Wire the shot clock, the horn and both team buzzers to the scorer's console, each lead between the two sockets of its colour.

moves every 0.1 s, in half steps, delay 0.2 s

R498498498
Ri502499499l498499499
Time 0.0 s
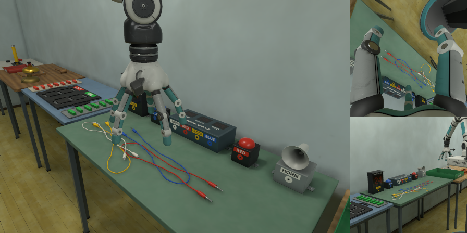C524 R484559375500600500443500582158t500410647i585472647m553573647r447573647l415472647e408430361

Ri510497495l490497495
Ri519494489l481494489
Ri518494489l482494489
Ri516495489l484495489
Ri512496491l488496491
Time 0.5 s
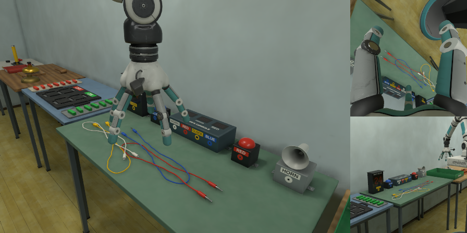C524 R484559375500600500443500582158t500410647i601467638m553573647r447573647l399467638e408430361

hold
hold
R498498500
R495498509t500504500m498497500r502497500
R489498524t500507500m496494500r504494500
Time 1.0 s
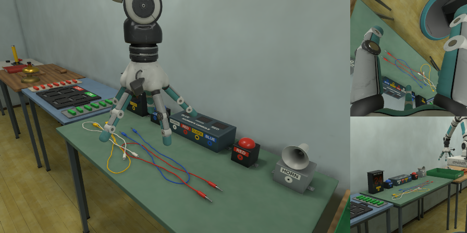C524 R484559375500600500443500582158t500410647i613463629m553573647r447573647l387463629e408430361

R478496547t500510500m494492500r506492500
R469494571t500510500m494492500r506492500
R464494585500502500500t500509500m494492500r506492500
R461494592t500507500m494491500r506491500
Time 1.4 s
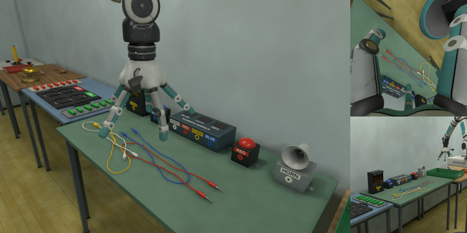C524 R481559382500600500443500582146t500419647i613463629m548565647r452565647l387463629e406429364

R460494596t500505500m494491500r506491500
R460494596t500505500m494491500r506491500
R460494596502502500500t500506500m493491500r507491500
R460494598t500507500m493491500r507491500
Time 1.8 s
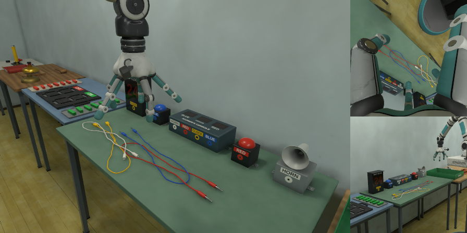C524 R473558403500600499444501583123t500428647i613463629m540555647r460555647l387463629e403429370

R462492598t500508500m493491500r507491500
R462494596t500508500m493491500r507491500
R460494596t500508500m493491500r507491500
R458494596502502502500t500508499m493491497r507491497
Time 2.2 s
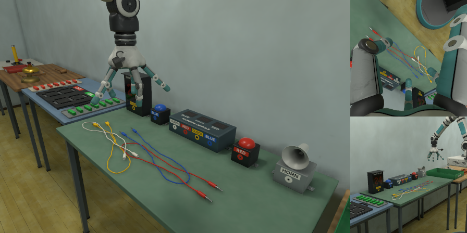C524 R464557424501600499445501584100t500437647i613463629m532545647r468545647l387463629e402430377

R460492596t500509499m493490493r507490493
R461494594t500510500m493490490r507490490
R461494594502502500500t500510500m494491488r506491488
R461494592t500511496m498496494r502496494
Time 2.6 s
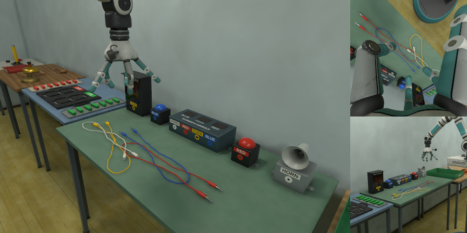C524 R456556446500600500446500584073t500447646i613463629m524533642r476533642l387463629e401433386

R465494587t500511492m498497496r502497496
R469494576t500511489m498498499r502498499
R479494555t500510490
R486496530t500510495i499500501m497496497r503496497l501500501
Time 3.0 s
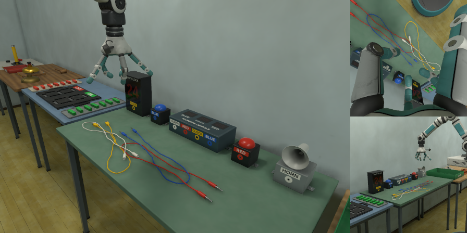C524 R448555466500600500447500585053t500461641i613463629m519526634r481526634l387463629e400437395

R493498511t500497502i500500499m499499499r501499499l500500499
R498498500t500498500
Rt500502498i500500499m499499500r501499500l500500499
Rt500513492i500501500m494492495r506492495l500501500
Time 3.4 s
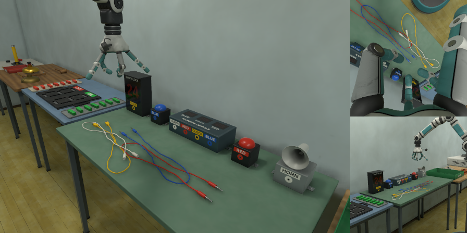C524 R445555472500600500447500585044t500468636i611464630m517523632r483523632l389464630e400439398

Rt500500499i503499497m501501501r499501501l497499497
Rt500498500i502499498l498499498
R499496496i502499498m504505503l498499498
R499494494i502499498r498502501l498499498
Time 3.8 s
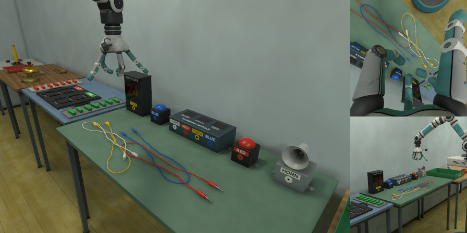C524 R445555472500600500447500585036t500473631i608465633m515521631r485521631l392465633e400439397

R499496494
hold
Ri504499497l496499497
hold
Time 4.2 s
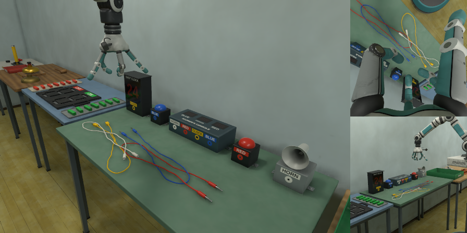C524 R445555472500600500447500585044t500470632i608465634m518524633r482524633l392465634e400438397

B502500501
Ri503499497l497499497 B509500505
B518501510
B527502515
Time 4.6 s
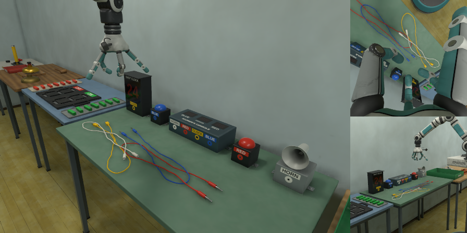C524 R445554473500600500446500584044t500470632i611464631m518524633r482524633l389464631e401438398

B535502519
B542502523
B545502525
B547503526
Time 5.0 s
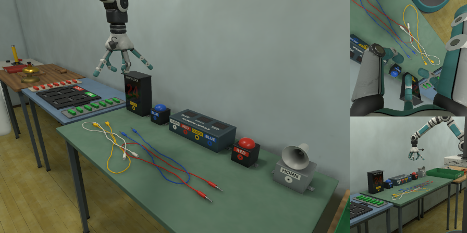C524 R449555486500600500442500581044t500470632i613463629m518524633r482524633l387463629e409438409

B547503526
B544503525
B540502522
B534502519
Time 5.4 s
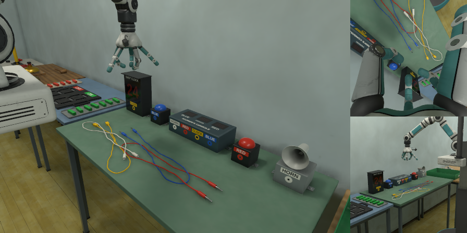C524 R454555506500600500436500576044t500470632i613463629m518524633r482524633l387463629e419438425

B526501515
B517501510
B508500505
hold
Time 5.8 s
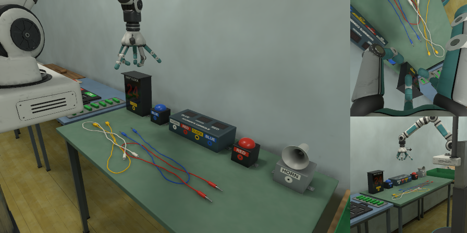C524 R456555517500600500432500573044t500470632i613463629m518524633r482524633l387463629e425438434

hold
hold
hold
hold
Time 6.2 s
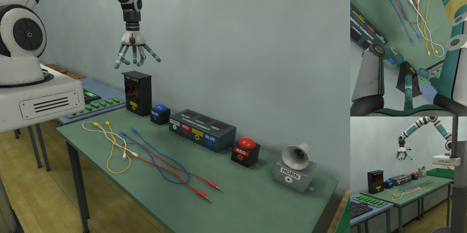C524 R455554517500600500432500573044t500470632i613463629m518524633r482524633l387463629e425438435

hold
hold
R499498496
R499502496
R499508496e500512502
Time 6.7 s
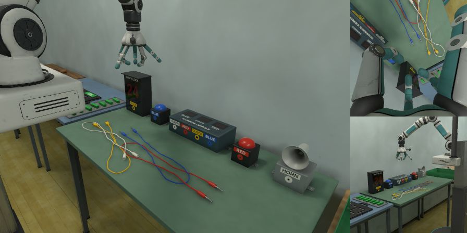C524 R456555517500600500432500573044t500470632i613463629m518524633r482524633l387463629e425438435

R500516498e500522502
R500524498e500530502
R499530496e500534502
R501538496e500540502
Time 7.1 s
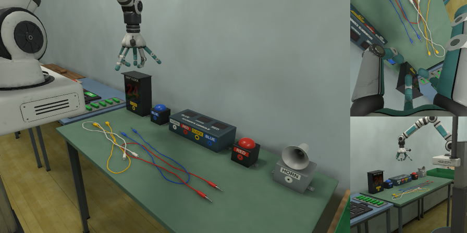C524 R456558517500600500432500573044t500470632i613463629m518524633r482524633l387463629e425442435

R501546496e501544504
R499550496e503546506
R499544496e501544504
R500540498e500544502
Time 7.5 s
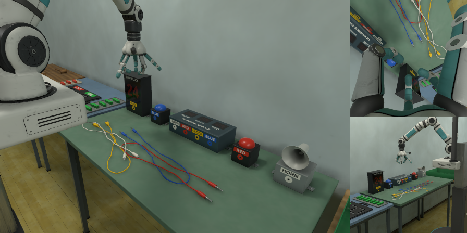C524 R456566517500600500432500573044t500470632i613463629m518524633r482524633l387463629e425449436

R500538498e500544502
R499540496e500544502
R499540496e500544502
R499538496e500542500
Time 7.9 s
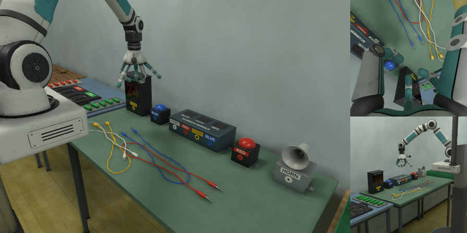C524 R456577517500600500432500573044t500470632i613463629m518524633r482524633l387463629e426460436

R499538496e500542502
R499538496e500542502
R500538498e500542502
R500536498e500542502
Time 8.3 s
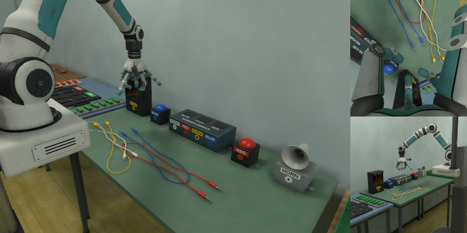C524 R456586517500600500432500573044t500470632i613463629m518524633r482524633l387463629e426469436

R500540498e500542502
R501540496e500542502
R501538496e500542502
R499536496e500542500
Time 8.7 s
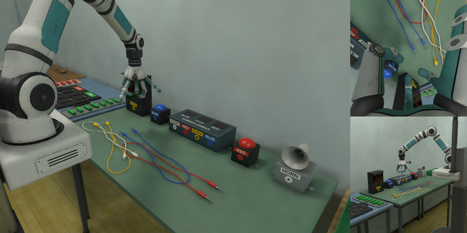C524 R456595517500600500432500573044t500470632i613463629m518524633r482524633l387463629e426478436

R500538498e500544502
R500542498e500544502
R500540498e500544502
R499538496e500542500
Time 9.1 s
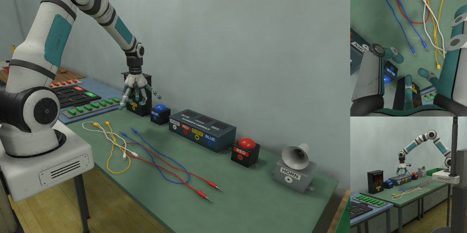C524 R456603517500600500432500573044t500470632i613463629m518524633r482524633l387463629e426487436

R499538496e500542500
R500540498e500544502
R500542498e501544504
R500538498e500542502
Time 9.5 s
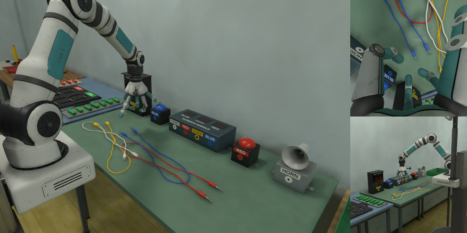C524 R456612517500600500432500573044t500470632i613463629m518524633r482524633l387463629e426496436

R501536496e500542500
R501538496e500544500
R500542498e500544502
R500540498e500542502
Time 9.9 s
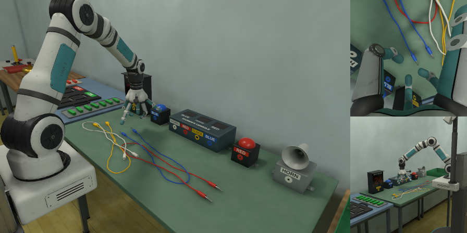C524 R456621517500600500432500573044t500470632i613463629m518524633r482524633l387463629e426505436

R500532498e500540500
R500524498e498536496
R500514498e498524498
R500506498e500512500
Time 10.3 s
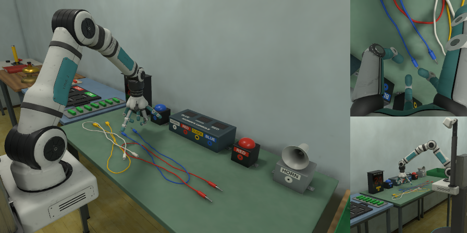C524 R456629517500600500432500573044t500470632i613463629m518524633r482524633l387463629e425513435

hold
hold
R500502498
R499508496
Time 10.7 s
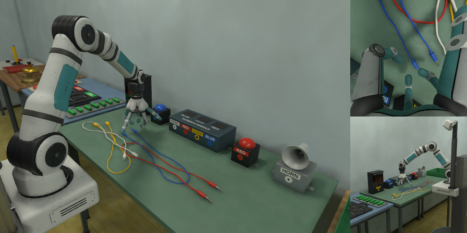C524 R456631517500600500432500573044t500470632i613463629m518524633r482524633l387463629e425515435

R499518496500498500500
R500530498
R498540498500496500500
R498544496500496500500
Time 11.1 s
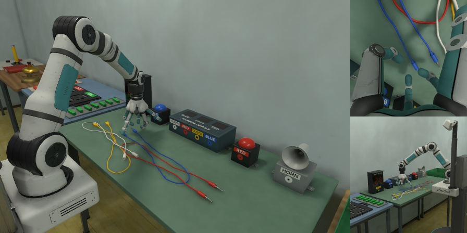C524 R456634517500600500431500573044t500470632i613463629m518524633r482524633l387463629e426516437

R498542496500496500500
R498532498
R498522498
R500512498
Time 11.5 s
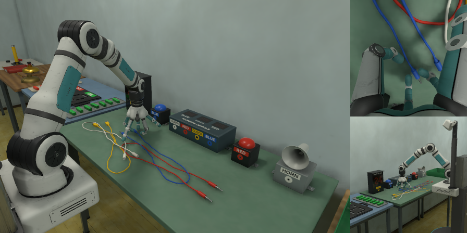C524 R455643517500600500429500571044t500470632i613463629m518524633r482524633l387463629e427519441

R500508498
hold
Rt500501499i499501501m498498499r502498499l501500501
Rt500506497i495502505m495494497r504495497l505502505
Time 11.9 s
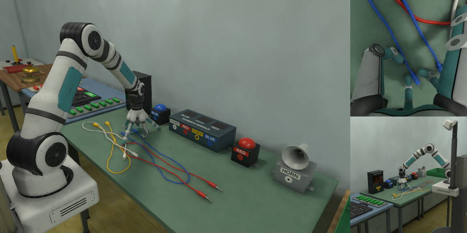C524 R455645517500600500429500571044t500470632i613463629m518524632r482524632l387463629e427520441

Rt500510495i494502505m493491495r507491495l506502505
Rt500510495m494492495r506492495l506502505
Rt500496503i500499500m503504503r497504503l499500499
Rt500491505m506508505r494508505l497499497
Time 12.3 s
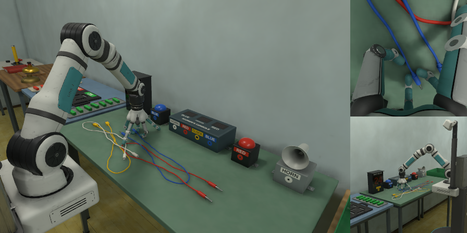C524 R455646517500600500429500571029t500477628i613464629m513518629r487518629l389464631e427520442

hold
R499500496i499500501
R499500496t500495502m501502502r499502502
Rt500500501m498498501r502498501
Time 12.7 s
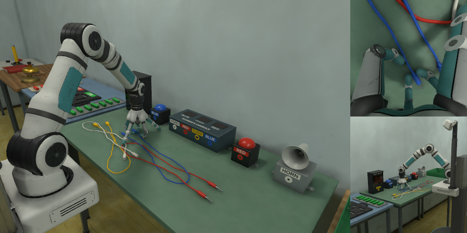C524 R455645517500600500429500571039t500472631i613463629m516522631r484522631l387463629e427520442

Rt500502501m498497501r502497501
Rm497497501l500500501
Rt500503500m497496500r503496500
Rt500505500m497496500
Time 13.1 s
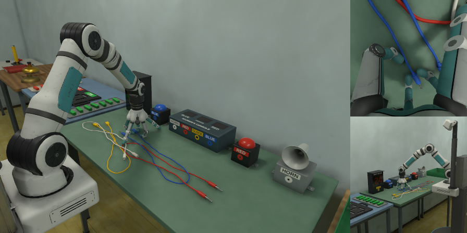C524 R455645517500600500429500571037t500472632i613463629m515521632r485521632l387463628e427520441

Rm497496500r503496500
Rt500504501m498497501r502497501
Rt500504501m498497501r502497501
Rt500504501m500501501r503497501
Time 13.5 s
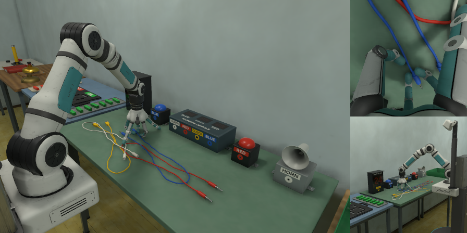C524 R455645517500600500429500571027t500477632i613463629m512517632r488517632l388464630e427520441

Rt500504500m501501500r503496500
Rt500505500r503496500
R499502496t500505500r503496500
Rt500504500r503496500
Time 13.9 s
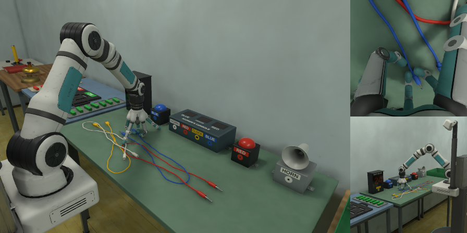C524 R455645517500600500429500571021t500481632i613463629m512516632r490513632l388464630e427520441

Rt500504500
Rt500504500r503497500
Rt500504501r503497501
Rt500504501r503497501
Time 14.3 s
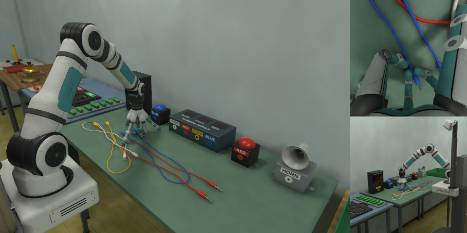C524 R455645517500600500429500571014t500487632i613463629m512516632r493509632l388464630e427520441

Rt500505500r503496501
Rt500505500r504495502
Rt500505500
Rt500505500r504496501
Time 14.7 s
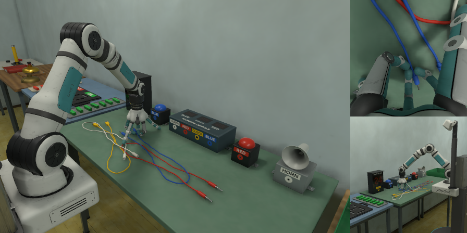C524 R455645517500600500429500571008t500492632i613463629m513516632r496505633l388464630e427520441

Rt500506499r503496499
Rt500507499
Rt500504496m498499499r502497498
Rt500506494i498501502m496496498r504494496l501500501
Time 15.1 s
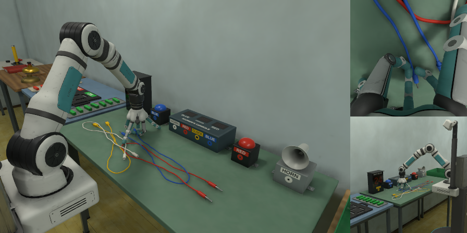C524 R455644517500600500429500571006t500493635i613463629m513517633r497504635l388464630e427520441

Rt500509491i494502505m495494496r505492494l505501504
Ri493503506r506492494l508502506
Rl507502506
R499502494t500506495i494502505m498498499r504495497l506502505
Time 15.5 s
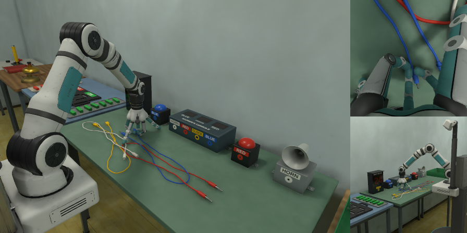C524 R455645517500600500429500571004t500494634i610464631m512515632r497504634l391464633e427520441

R499496494t500505496i494502505m498499499l506502504
R499484494i494502505r504495497l501500501
R499470496i494502505l499500499
R500460498i496501503l500500499
